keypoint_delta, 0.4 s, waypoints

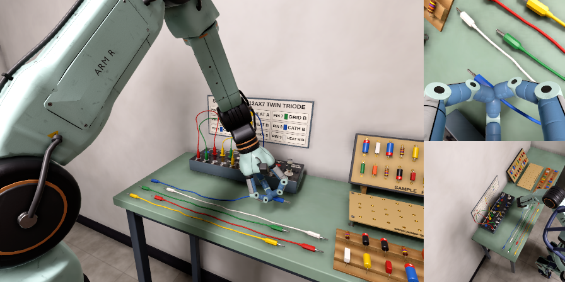R 154 374 566, 40 90 -18, -82 44 37, 0, tips 0 -8 130, 9 2 134, -7 2 134. Base. Camera 428, -1 34 94, 100 3 0

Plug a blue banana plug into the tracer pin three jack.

R495434522433530545441516548t500507496i484494488m516492487
